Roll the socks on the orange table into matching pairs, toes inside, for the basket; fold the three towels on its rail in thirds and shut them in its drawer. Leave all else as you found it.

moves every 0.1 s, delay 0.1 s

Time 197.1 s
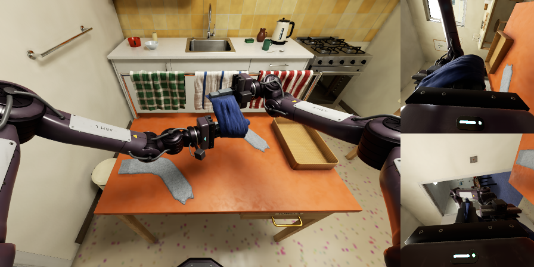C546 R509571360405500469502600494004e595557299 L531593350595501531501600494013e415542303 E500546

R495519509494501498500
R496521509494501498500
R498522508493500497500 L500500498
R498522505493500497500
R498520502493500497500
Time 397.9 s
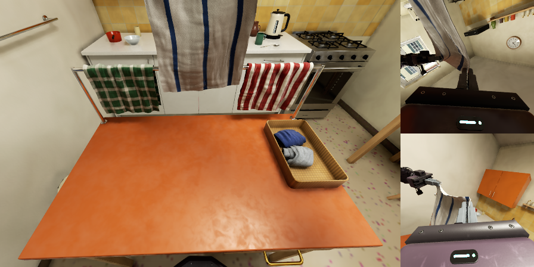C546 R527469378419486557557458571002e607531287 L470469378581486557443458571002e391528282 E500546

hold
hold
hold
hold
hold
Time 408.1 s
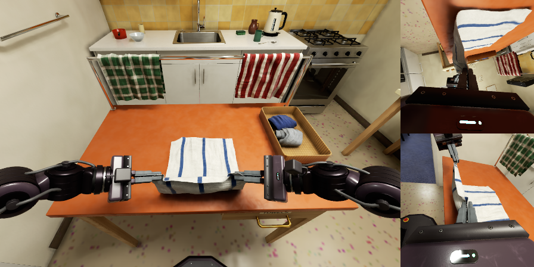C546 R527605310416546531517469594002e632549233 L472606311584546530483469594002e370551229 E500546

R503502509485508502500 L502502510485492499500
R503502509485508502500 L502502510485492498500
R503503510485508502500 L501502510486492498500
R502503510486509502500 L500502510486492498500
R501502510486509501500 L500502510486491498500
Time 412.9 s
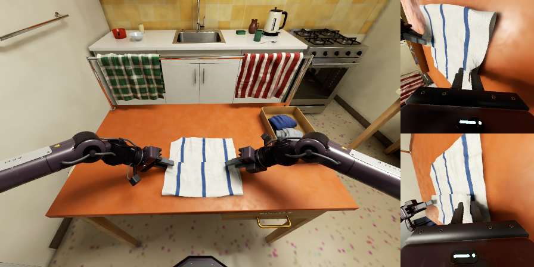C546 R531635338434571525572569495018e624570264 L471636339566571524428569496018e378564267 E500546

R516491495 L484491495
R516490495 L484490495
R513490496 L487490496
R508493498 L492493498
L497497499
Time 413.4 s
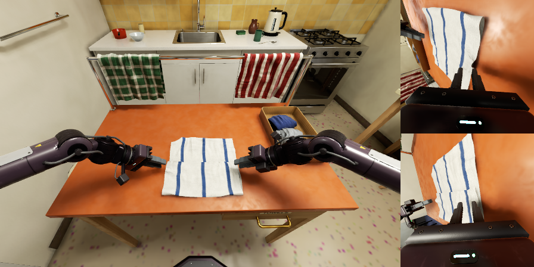C546 R538631337434571525572569495021e627566259 L464631337566571524428569496021e375561261 E500546

hold
R500499499
R500499499500500500503 L500499499500500500503
R500497499502497498500 L500497499502503502500
R501494500504492494500 L500494500505508506500
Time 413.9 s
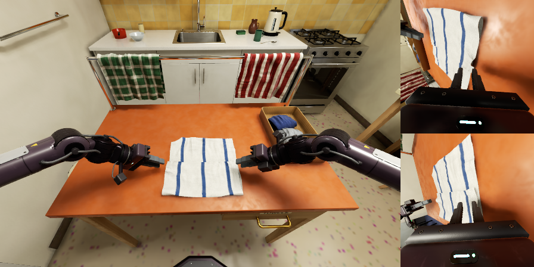C546 R539630337434571525572569495021e627566259 L463630337566571524428569496021e374561261 E500546

R501491502505488491500 L499492503506512509500
R501491505506487490500 L499491505505513510504
R501491507506487490500 L499490507505513510500
R501491508505487490503 L499490508505513509500
R502490509504487491500 L499490509505513509500e511492523
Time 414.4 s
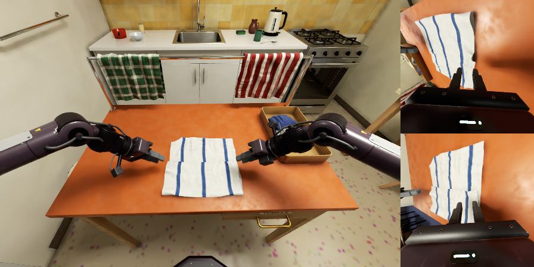C546 R539626339441579519581557517024e625565266 L462626339559579518419556518025e377559267 E500546

R501491511504487491500 L499491510505513509503e512490524
R501491512505487491500 L499492512505513509500
R502492512505486491500 L498492513504513509500
R502493513504486491500 L498493513504514509500
R501494513504486491503 L499494513504514509500
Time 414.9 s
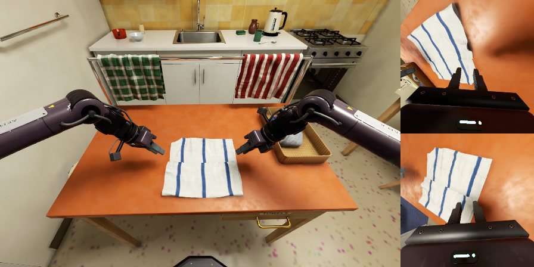C546 R540623346451587512581540543027e618563277 L462623346549587511419540543028e383555278 E500546

R501495512504486492500e484485523 L499495512504514509500
R501497511504486492504e484479521 L499497512504514508503e519489519
R502498511504486492500e483481520 L499498511504514508500
R501499511504485492500e481480520 L500499511504515508500e521490518
R499502511503485492500e480480519 L502502511504516508500
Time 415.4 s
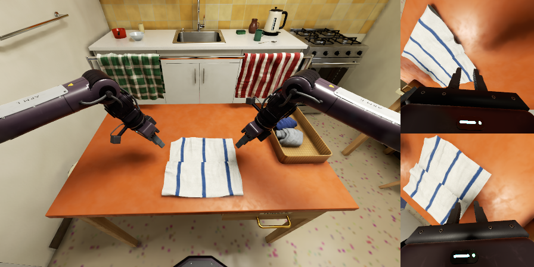C546 R541621353463593506571524566031e610555288 L461621353537593506429523567028e392549288 E500546

R498502511503485492500e478484518 L504503511503515508500
R496501512503484492500e475482518 L507501513503515508500
R496504511503484492503e473483517 L509504511503515508500e530487519
R495504511503485493500e471483516 L511504512503516507500e532486518
R493505511502485493500e468485516 L512504513502516507503
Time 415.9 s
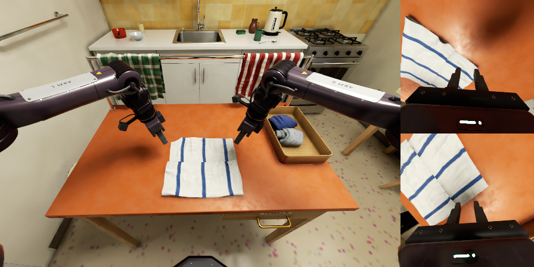C546 R540622359476597502550510586031e598544297 L464622360524597503450510586031e405543298 E500546

R492506512502484492500e465489516 L513506512502515507500
R491507513502484492500e464495515 L514508512502515508504e541491515
R491509512502484493500e463499514 L515509513502516508500e547493515
R491510512501484493500 L517508514502516507500e547498512
R491510512501484493500 L517510513501516507500e549505510
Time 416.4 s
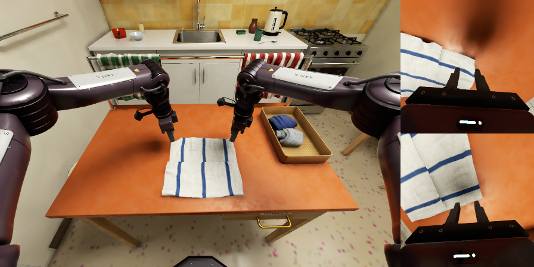C546 R536626367489599500523502597034e581538304 L471626368510599501478502597035e425538306 E500546

R490511512501485493503 L517511513501516507500
R493508509501489495500 L513508509500511505500
R497503503 L506502503501505502500
R500499498501499499500
R500498497
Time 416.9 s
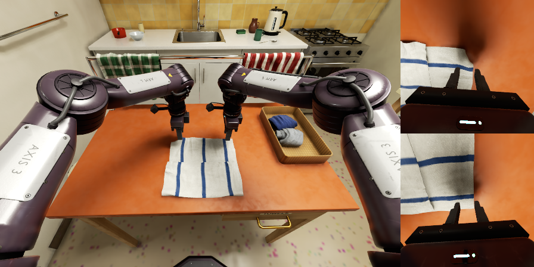C546 R531631373499600500500500600034e565540308 L479630374500600500501500600035e444540308 E500546

R500499498500500500500
R500500499
hold
hold
hold
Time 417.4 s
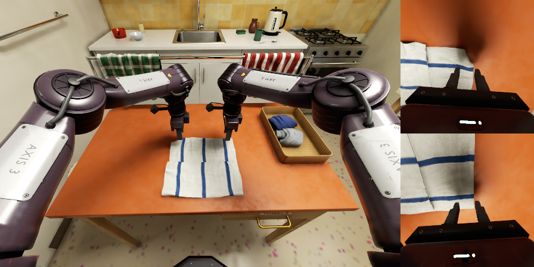C546 R532630373500600500500500600037e565540308 L479630374501600501501499600035e444540309 E500546

hold
hold
L499499498
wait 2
R500501498 L499501497
R500507497 L499507496
R500515497 L499515495499500501500
R501519497 L499519495
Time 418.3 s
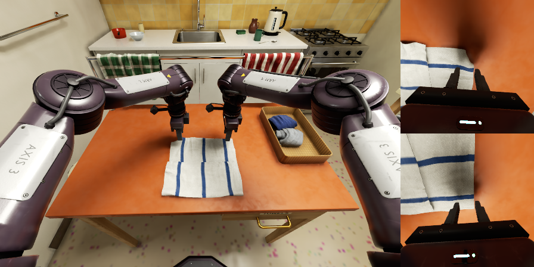C546 R531632373500600500500500600037e565541308 L479632374501600501501499600035e443541309 E500546

R501518497 L500518496
R500510497500501499500 L499510496500499500500
L499502497
R499498498500500500500
R500499498
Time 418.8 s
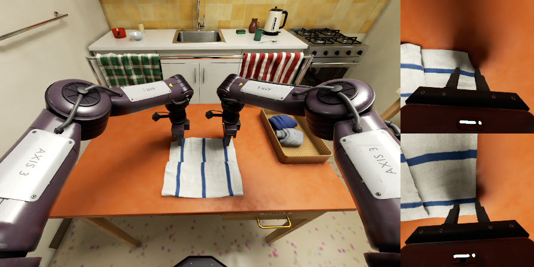C546 R532639372500600500501500600037e565545309 L478639372500600500500500600035e444545309 E500546

hold
L500501498
R500501498 L500502498
R500502498 L499503498
R500502498 L499503498
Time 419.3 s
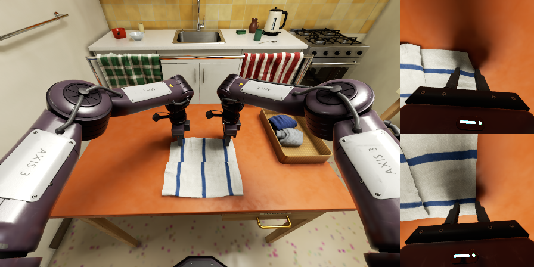C546 R532639372500600500501500600037e565545309 L479640372500600500500500600035e444546309 E500546

R500502498 L499503498
R500503498 L500502498
R500503498 L500502498
R500502498500500500495 L500503498500500500496
R500501498 L499503498
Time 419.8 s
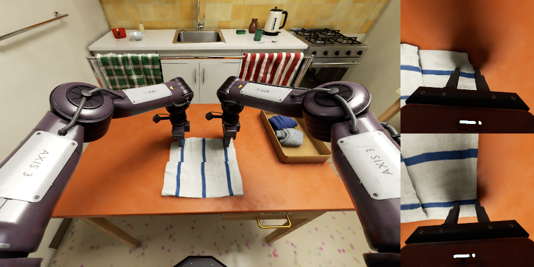C546 R532641372500600500501500600037e564546309 L479641373500600500500500600035e445547310 E500546

L499504497
R500501499
hold
R501502499
R501502499500500500495 L499503497499500500496
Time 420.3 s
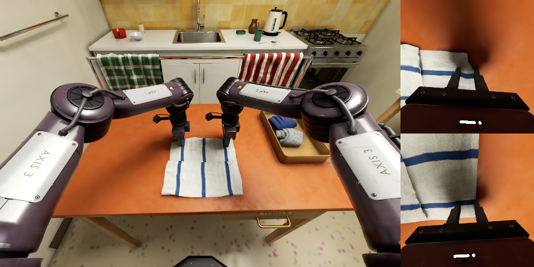C546 R531642373500600500501500600032e564547310 L479642373500600500500500600031e445547310 E500546

hold
R500502498500500500496 L499504497499500500495
hold
R500503497500500500495 L499504496499500501497
L499503496
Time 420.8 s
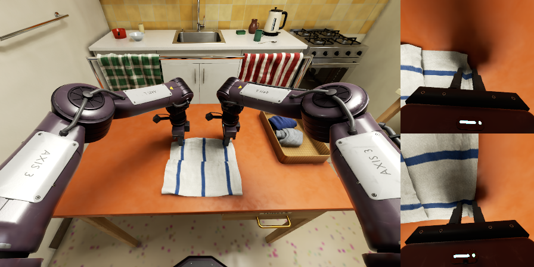C546 R531642373500600500501500600023e564547310 L479642373500600500500500600023e445547310 E500546

R501502498499500500496 L499503496499500500495
hold
R500502498500500500496 L499504497500500500496
R501503498
R501503497500500500497 L499503497499500500497
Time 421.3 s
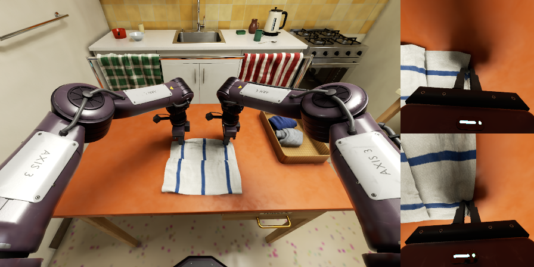C546 R532642373500600500501500600011e564547310 L479642373500600501500499600011e445547310 E500546

hold
R500503498499500500497 L499504497499500500497
hold
hold
hold
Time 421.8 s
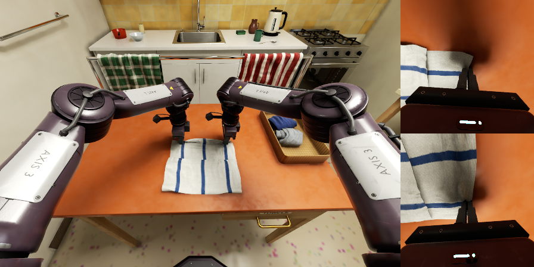C546 R531642373500600500501500600003e564547310 L479642373500600500500500600003e445547310 E500546

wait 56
R501498497500500499500 L499498496
R501493496 L499493495
R500487495 L499488495500501500500
R500484493 L500484493
R500482491502500500500 L499483491502500500500
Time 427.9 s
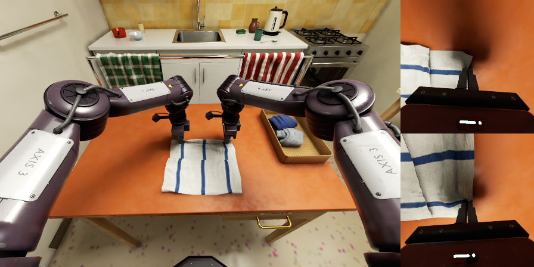C546 R532639371501600500501500600003e566544308 L479639372500600500501500600003e443545309 E500546

R500482491503500500500 L499482491503500500500
R500481490504500500500 L499481489503500500500
R500481488504500500500 L500481488504500500500
R500482486503500500500 L500482486504500500500
R500484484503500500500 L500483484504500500500
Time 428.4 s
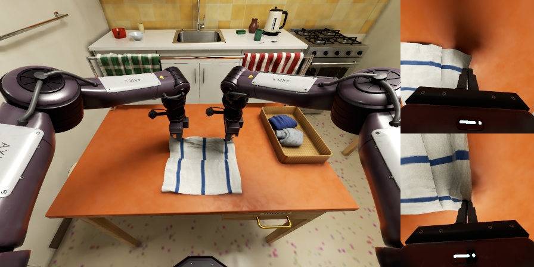C546 R532629367500600506501494600003e575538306 L478629367500600505501495600003e434538307 E500546

R500485483505500500500 L499485483505500500500
R500487480507500500500 L499487481506500500500
R500487477508500500500 L500488478507500500500
R500489475507500500500e518491489 L500489475507500500500e482490491
R499491475507500500500 L500491474508500500500
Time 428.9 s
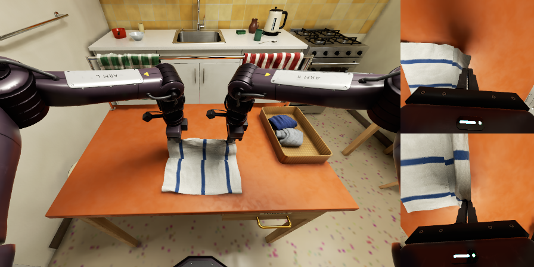C546 R532621357501599517501483599003e587533301 L478621358500599516501484599003e422532303 E500546

R500495475508500500500 L500494474508500500500
R500499475508500500500 L500499474508500500500
R500503475508500500500 L500503475508500500500
R500507474509500500500 L499507475508500500500
R500511474509499500500 L499510475509500500500
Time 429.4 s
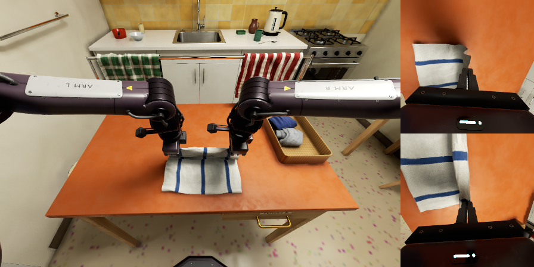C546 R532619344500595531501469595003e596531296 L478619344500595531501469595003e413529299 E500546

R500512477509500499500 L500512477509500500500
R500512481508500499500 L500512480508500500500
R500512484507500500500e498504503 L499512484507500500500e504503503
R500511487505500500500 L499512487506500500500
R499511489504500500500 L500511489505500500500
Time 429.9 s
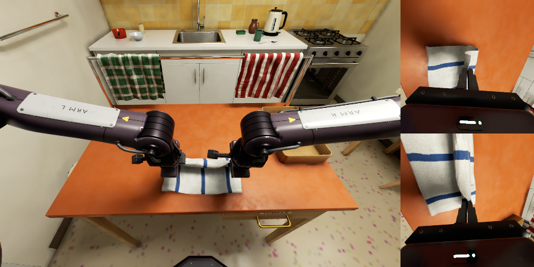C546 R532626333501589546500454589003e598534295 L478626333500589546500454589003e412532300 E500546

R499513489504500500500 L500512489504500500500
R500513490505500500500 L500513491504500500500
R500513493505500500500 L500514492504500500500
R500514494505500500500 L500514494505500500500
R500513496504500500500 L499513496505500500500
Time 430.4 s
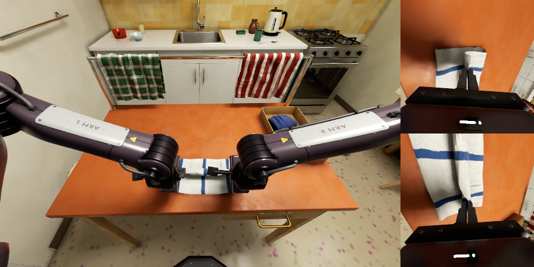C546 R531633328501584554500446584003e595538298 L478633328500585553500447585003e416536303 E500546

R500508498 L500508497
R500502499501500500500 L500502499
hold
hold
hold
